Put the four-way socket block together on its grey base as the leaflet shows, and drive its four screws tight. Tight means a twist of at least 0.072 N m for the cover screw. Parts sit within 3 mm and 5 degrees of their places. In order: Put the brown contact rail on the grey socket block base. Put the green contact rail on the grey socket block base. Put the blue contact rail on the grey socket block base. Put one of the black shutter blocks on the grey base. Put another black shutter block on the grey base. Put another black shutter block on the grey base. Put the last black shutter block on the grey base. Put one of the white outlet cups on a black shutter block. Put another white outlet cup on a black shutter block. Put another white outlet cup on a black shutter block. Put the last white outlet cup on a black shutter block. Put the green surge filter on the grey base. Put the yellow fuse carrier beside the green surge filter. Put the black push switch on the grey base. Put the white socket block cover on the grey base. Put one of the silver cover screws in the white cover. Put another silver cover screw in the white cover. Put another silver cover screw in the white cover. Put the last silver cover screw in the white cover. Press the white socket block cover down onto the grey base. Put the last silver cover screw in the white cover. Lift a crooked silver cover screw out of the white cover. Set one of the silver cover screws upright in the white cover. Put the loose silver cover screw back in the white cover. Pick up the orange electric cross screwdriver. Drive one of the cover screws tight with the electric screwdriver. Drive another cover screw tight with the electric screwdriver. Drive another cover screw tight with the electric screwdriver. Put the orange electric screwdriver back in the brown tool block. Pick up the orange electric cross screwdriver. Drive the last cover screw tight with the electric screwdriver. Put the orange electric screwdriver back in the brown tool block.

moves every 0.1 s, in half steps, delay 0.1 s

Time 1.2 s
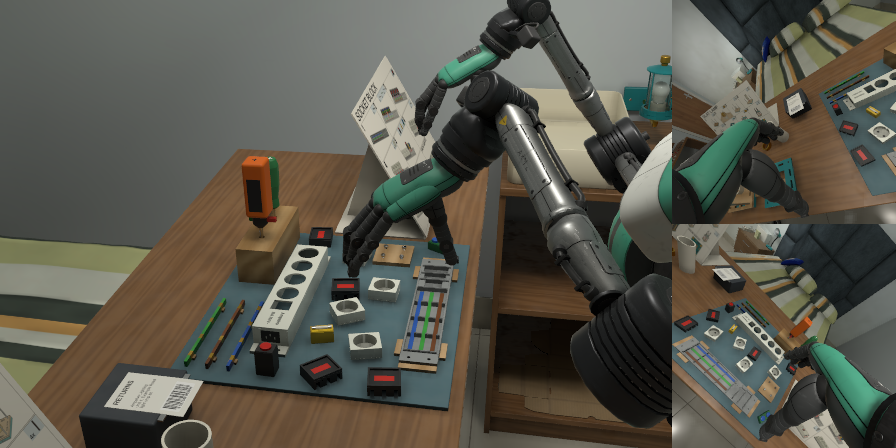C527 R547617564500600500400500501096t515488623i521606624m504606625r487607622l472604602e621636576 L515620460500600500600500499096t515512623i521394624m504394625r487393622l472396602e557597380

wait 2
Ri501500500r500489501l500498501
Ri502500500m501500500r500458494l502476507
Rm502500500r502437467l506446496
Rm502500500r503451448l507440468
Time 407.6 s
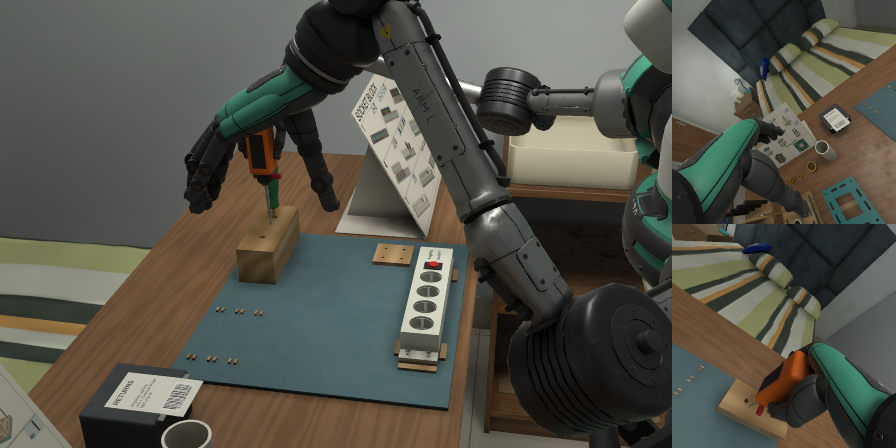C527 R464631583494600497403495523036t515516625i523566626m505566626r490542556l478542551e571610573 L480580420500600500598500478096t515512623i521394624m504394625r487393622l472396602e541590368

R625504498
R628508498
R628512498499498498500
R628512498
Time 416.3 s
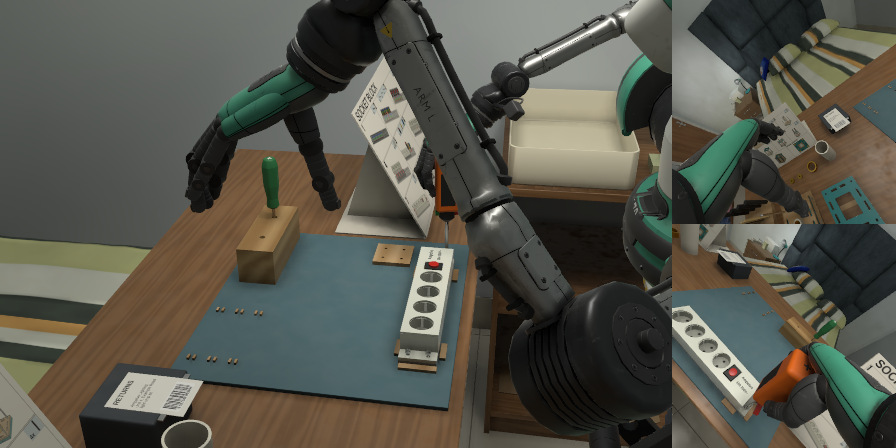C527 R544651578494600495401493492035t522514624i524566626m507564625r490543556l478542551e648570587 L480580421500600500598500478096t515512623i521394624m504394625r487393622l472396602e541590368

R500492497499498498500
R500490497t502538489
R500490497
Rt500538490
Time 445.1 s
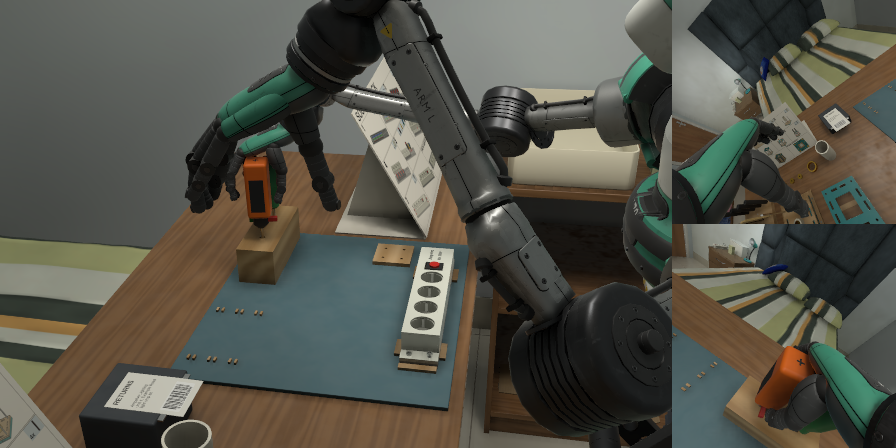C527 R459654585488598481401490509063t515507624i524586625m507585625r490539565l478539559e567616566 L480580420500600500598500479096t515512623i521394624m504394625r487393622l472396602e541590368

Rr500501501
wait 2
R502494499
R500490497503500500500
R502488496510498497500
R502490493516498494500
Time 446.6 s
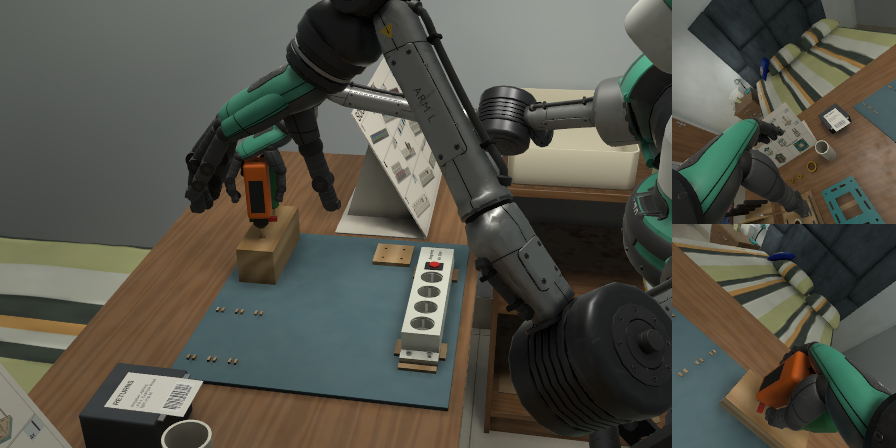C527 R460654584495600497400495506063t515508624i524586625m507585625r490540566l478539560e567616566 L480580421500600500598500478096t515512623i521394624m504394625r487393622l472396602e541590368

R500500500t500506500i500495500m500495500
hold
Rt500505500i500495500m500495500
Rt500505500i500495500m500495500
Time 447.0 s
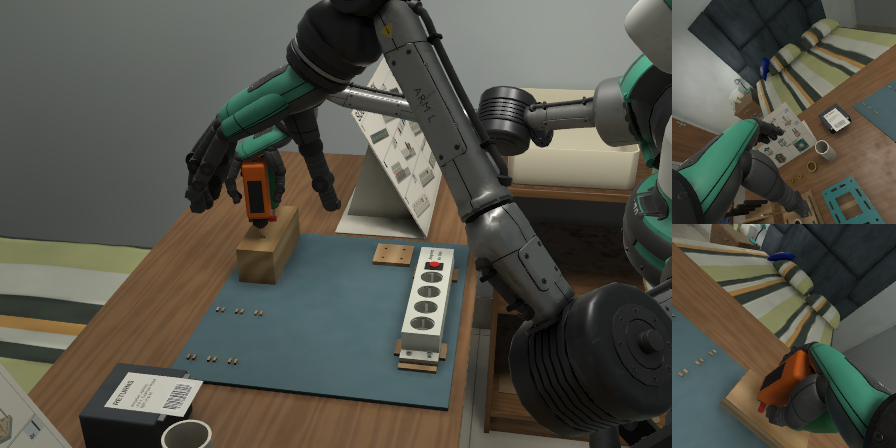C527 R460654583495600497400495506055t515512624i524582625m507581625r490540566l478539560e567616566 L480580420500600500598500479096t515512623i521394624m504394625r487393622l472396602e541590368

Ri500495500m500495500
Rt500504500i500495500m500495500
Rt500504500i500495500m500495500
Ri500495500m500495500
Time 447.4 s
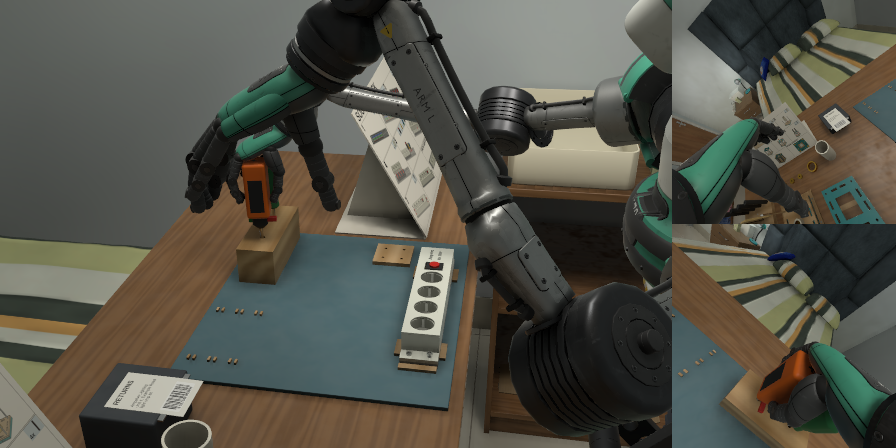C527 R460654583495600497400495506044t515516624i524576625m507575625r490540566l478539560e567616566 L480580420500600500598500479096t515512623i521394624m504394625r487393622l472396602e541590368

Rt500499500i500501500m500495500
Rt500501500i499500500m500499500
Rt501515498i499494499m499494498r500500499l501500499
Rt502529493i499486497m499488495r500500497l501500497
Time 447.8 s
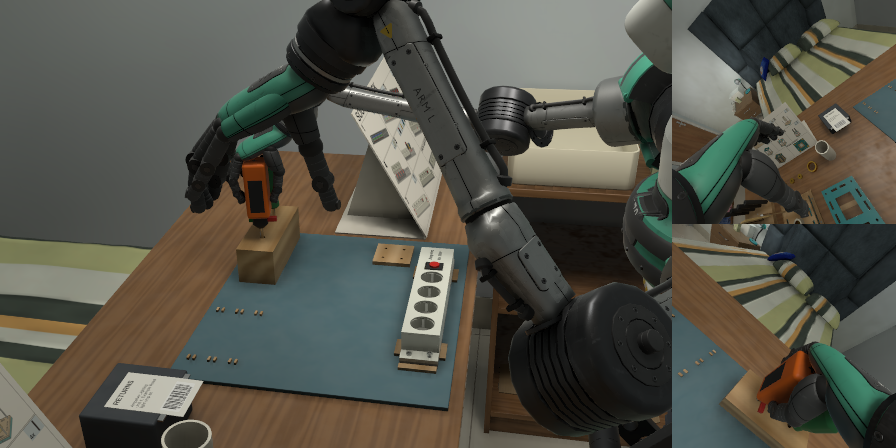C527 R459654583495600497400495506041t515517624i523573625m507572626r490540566l478539559e567616566 L480580420500600500598500479096t515512623i521394624m504394625r487393622l472396602e541590368

Rt503537488i499483496m499482493
Rr500500497l501500497
Rt503537487i498482495m499481493r500500497
Rl500500498
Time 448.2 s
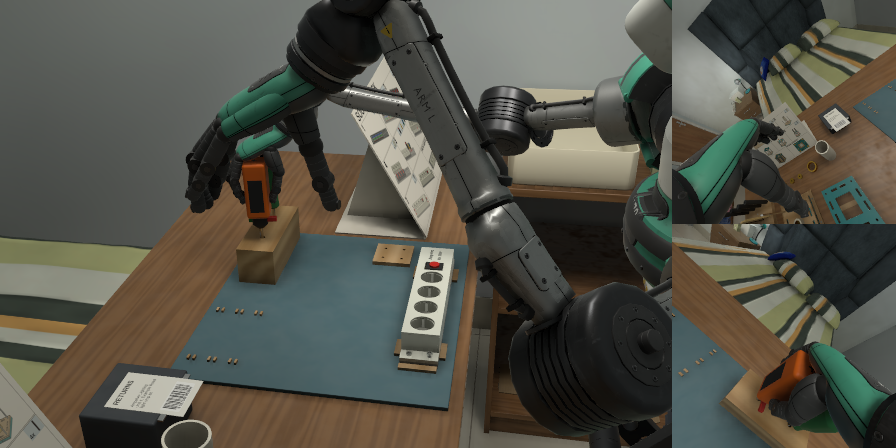C527 R460654583495600497400496506036t516520624i524571625m506571625r490540562l479539556e567616566 L480580420500600500598500479096t515512623i521394624m504394625r487393622l472396602e541590368

Rr500500497l500500498
hold
Rr500501497l500501498
hold
R500496500
R500482500r500501499l500501499
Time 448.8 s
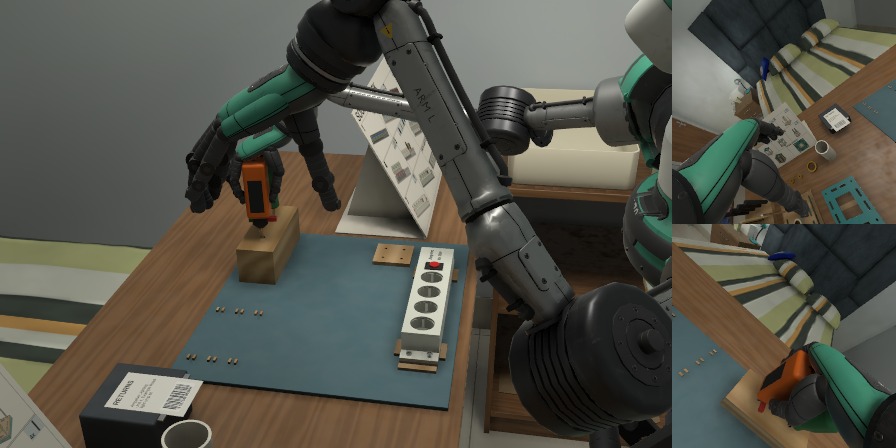C527 R460654583496600497400496506036t515520624i524571625m506571625r490541558l479540553e567616566 L480580420500600500598500479096t515512623i521394624m504394625r487393622l472396602e541590368

R500462500
R500438500
R502424499r500501499l500501499
R502414499
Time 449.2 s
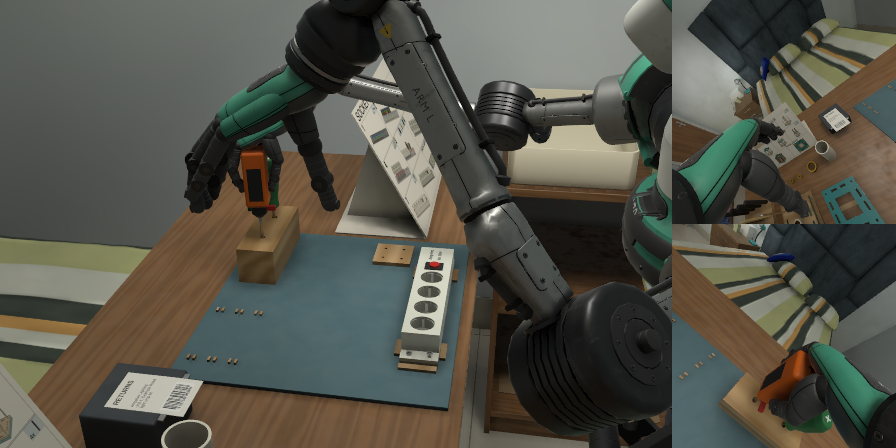C527 R460646584495600497400496506036t515520624i524571625m506571625r490541557l478541552e567614566 L480580421500600500598500479096t515512623i521394624m504394625r487393622l472396602e541590368

R505416496
R516430482e512482518
R535450464500502500500
R558470439500504500500
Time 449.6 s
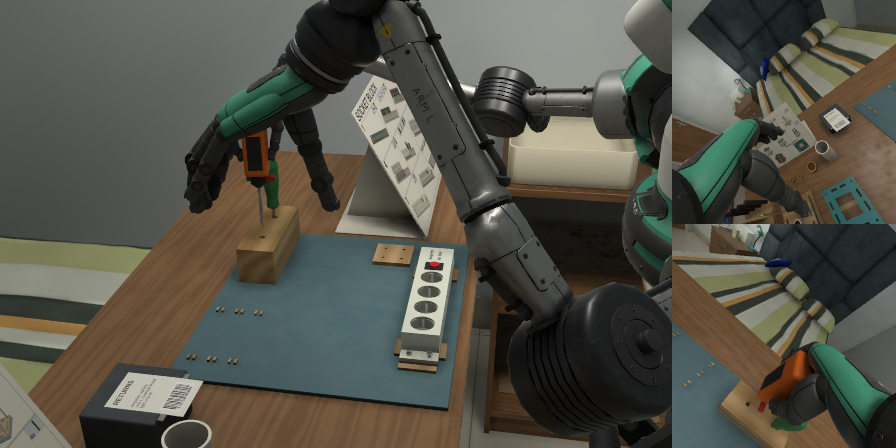C527 R461631581495600497400495506036t515520624i523571625m506571625r490542556l478542551e566608568 L480580421500600500598500478096t515512623i521394624m504394625r487393622l472396602e541590368

R579484419500506500500
R590496405500506500500
R592502401499506498500
R591506399499506498500
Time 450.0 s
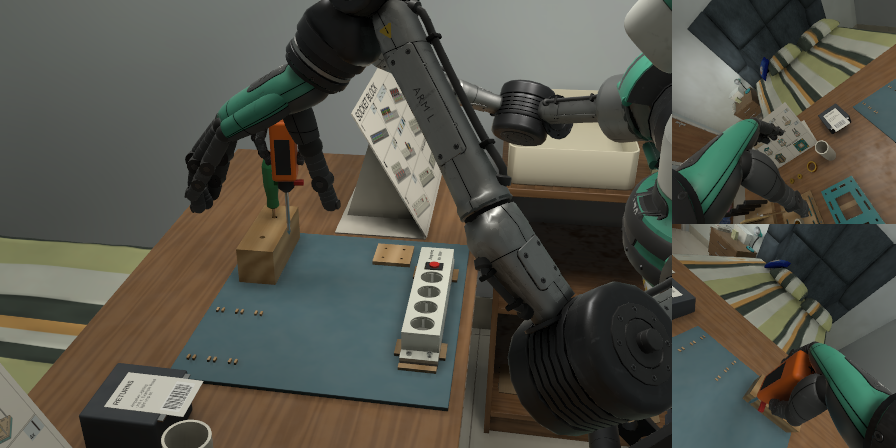C527 R476629565494600498401494510036t515520624i523571625m506571625r490542556l478542551e577616576 L480580421500600500598500478096t515512623i521394624m504394625r487393622l472396602e541590368

R589508401499506498500
R590512402499506498500
R590512402499506498500
R592512401499506498500
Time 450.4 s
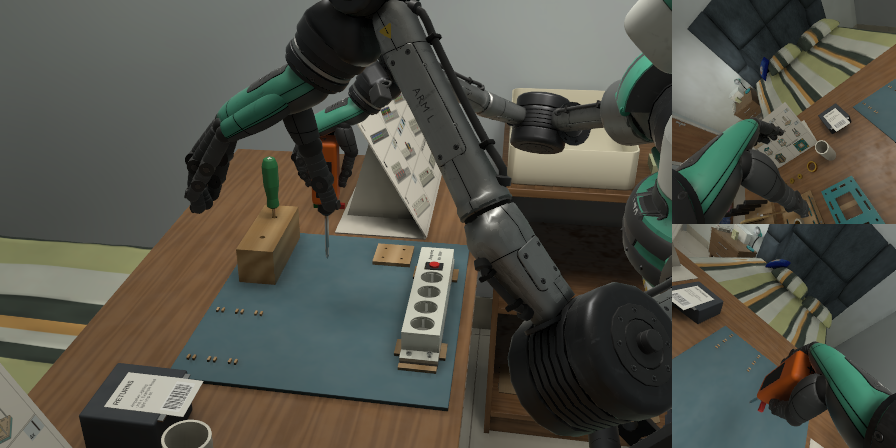C527 R494631545493600498401494514036t515520624i524571625m506571625r490542556l478542551e586622580 L480580421500600500598500478096t515512623i521394624m504394625r487393622l472396602e541590368

R592514401499506498500
R589516401e500518490
R589518401499504498500e490518482
R589522400499506498500e480524473
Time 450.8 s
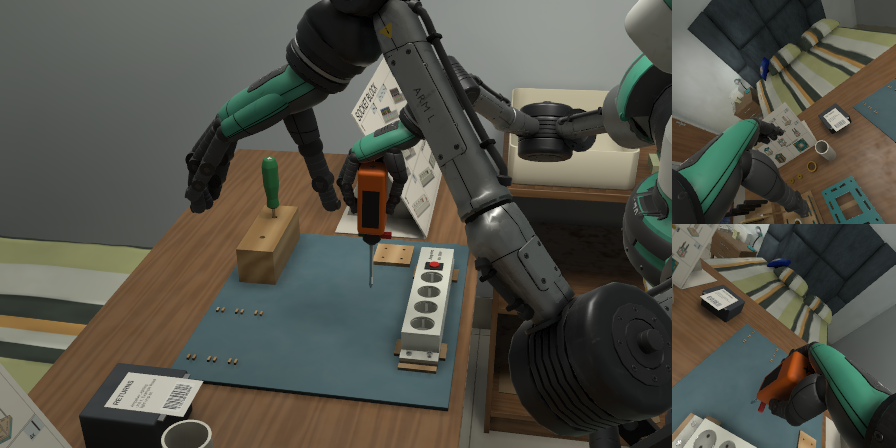C527 R511634524493600498402493517036t515520624i524571625m506571625r490542556l478542551e588627579 L480580421500600500598500478096t515512623i521394624m504394625r487393622l472396602e541590368

R587528405499506498500
R575536418499506498500
R557542434
R533544462
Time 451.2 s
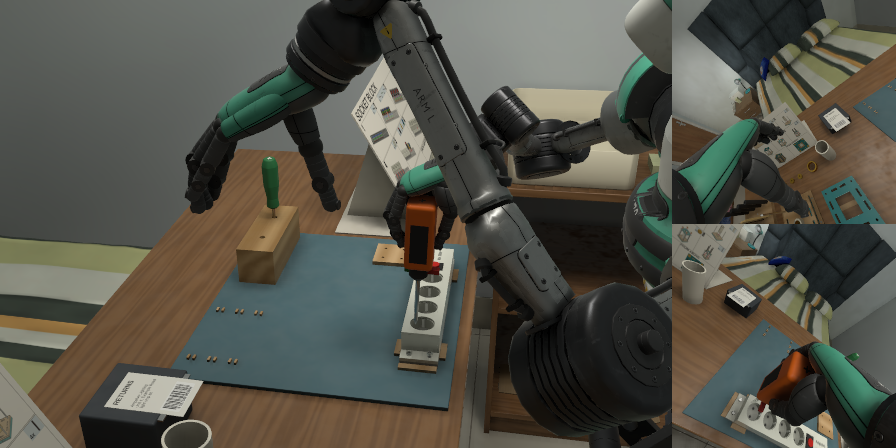C527 R527641507493600498403493522036t515520624i524571625m506571625r490542556l478542551e585632573 L480580420500600500598500479096t515512623i521394624m504394625r487393622l472396602e541590368

R513540484
R502524499
hold
hold
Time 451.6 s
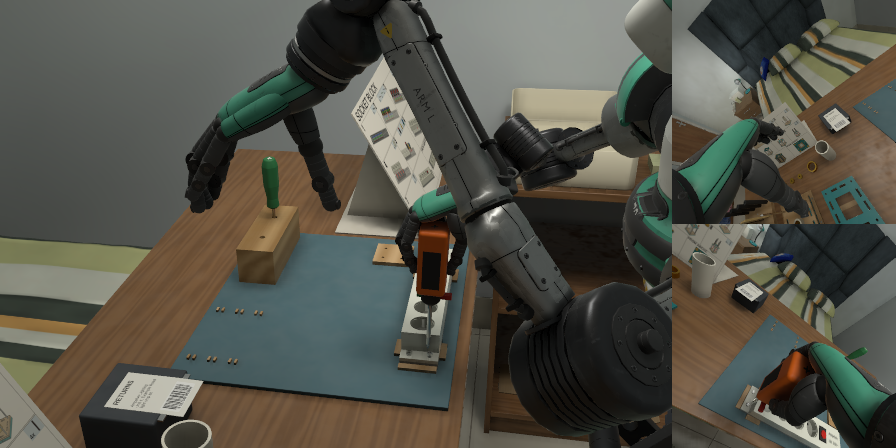C527 R530648503493600498403494522036t515520624i524571625m506571625r490542556l478542551e586636571 L480580421500600500598500478096t515512623i521394624m504394625r487393622l472396602e541590368

hold
R500498503495500497500
R498498507489500496500
hold
R500496503496500498500
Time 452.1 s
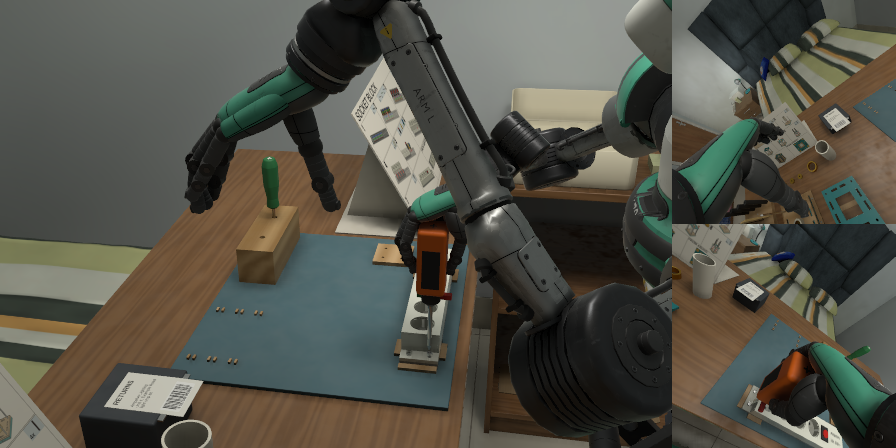C527 R529648504495600494403496522036t515520624i524571625m506571625r490542556l478542551e588636572 L480580420500600500598500479096t515512623i521394624m504394625r487393622l472396602e541590368

hold
hold
hold
R503500500t502536487m500482493r499501500
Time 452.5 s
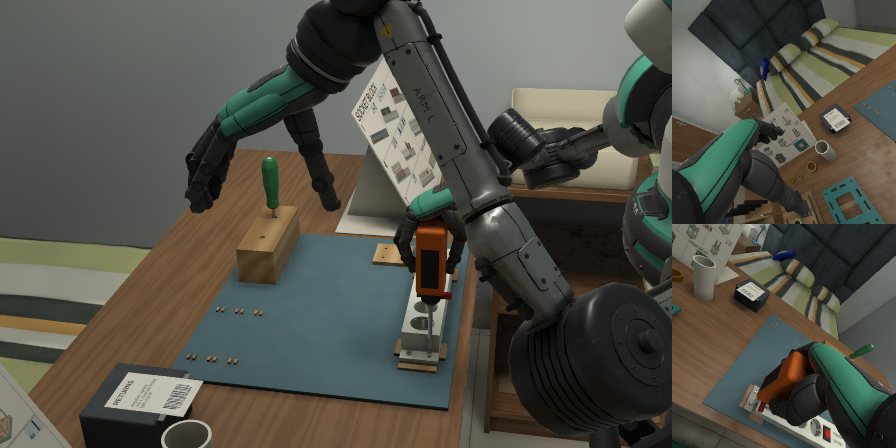C527 R529647504496600492403498522036t515520624i524571625m506571625r490542556l478542551e588636572 L480580420500600500598500479096t515512623i521394624m504394625r487393622l472396602e541590368

R503504500
R503506500
R500506500
hold
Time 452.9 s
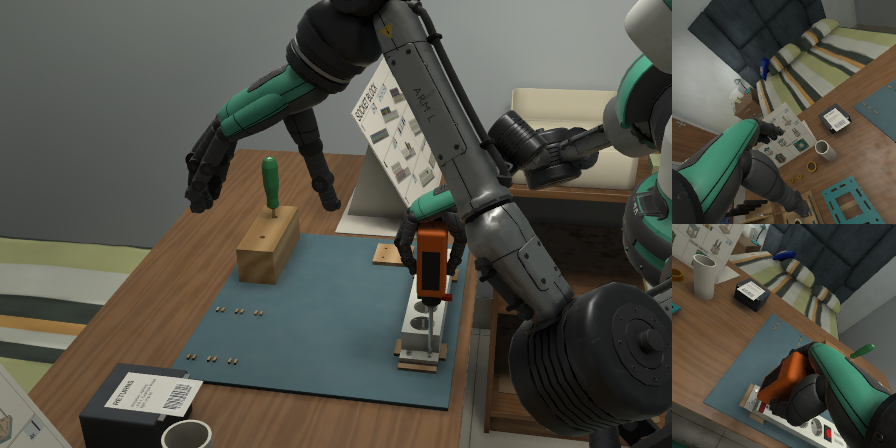C527 R530648504496600492402498522036t514520624i524571625m506571625r490543556l478542551e589636572 L480580421500600500598500479096t515512623i521394624m504394625r487393622l472396602e541590368

hold
hold
R503508500
R503514500
R503516500
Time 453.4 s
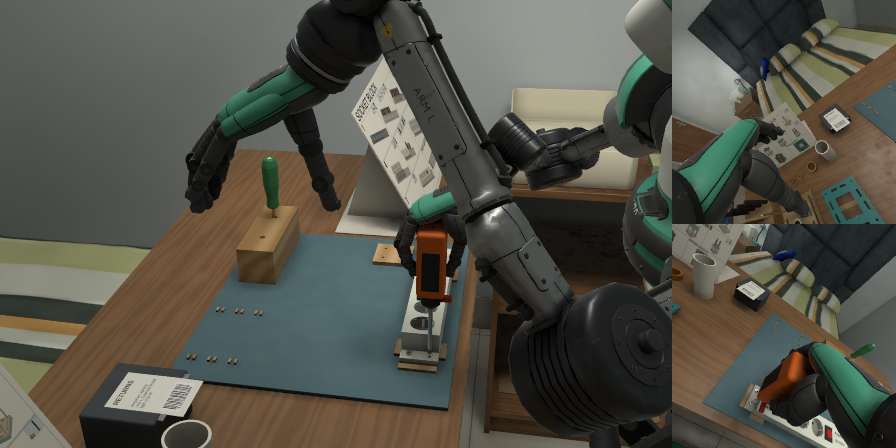C527 R529649504495600492403497522035t514520624i524571625m506571625r490543556l478542551e589637573 L480580420500600500598500479096t515512623i521394624m504394625r487393622l472396602e541590368

hold
hold
hold
hold
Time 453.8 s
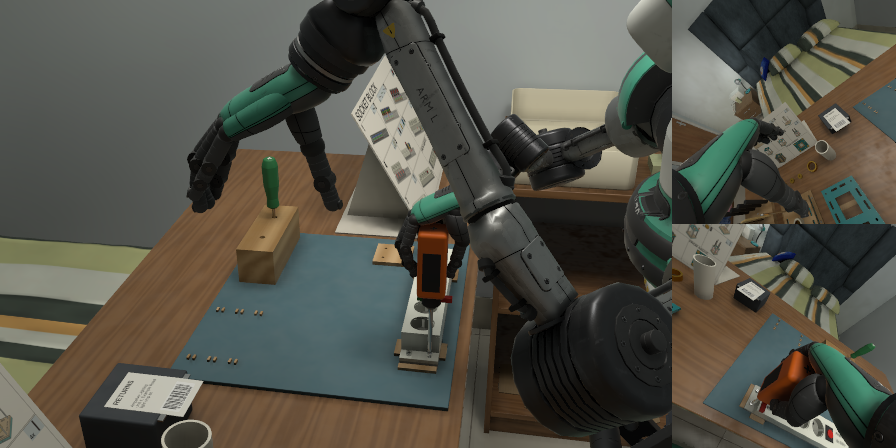C527 R530649504495600492403497522035t514520624i524571625m507571625r490543556l478542551e590637573 L480579420500600500598500478096t515512623i521394624m504394625r487393622l472396602e541590368

R500516500t504536488
hold
hold
hold
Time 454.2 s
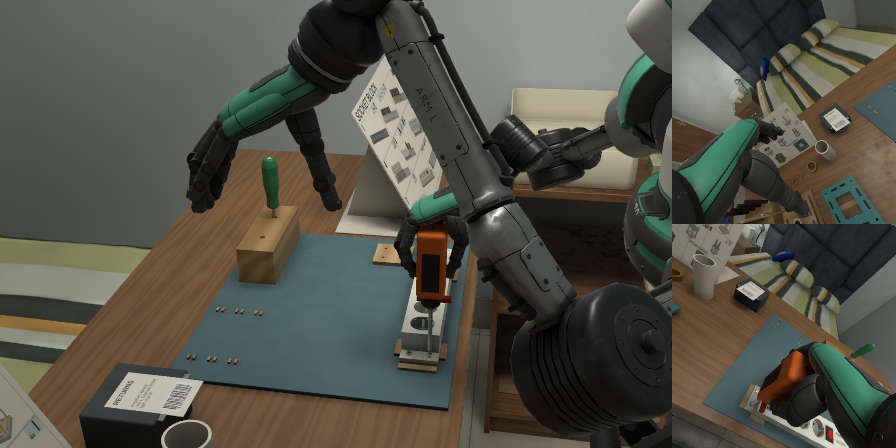C527 R529650504495600492403497522035t514520624i524571625m507571625r490543556l478542551e590637573 L480579420500600500598500479096t515512623i521394624m504394625r487393622l472396602e541590368

hold
hold
hold
hold
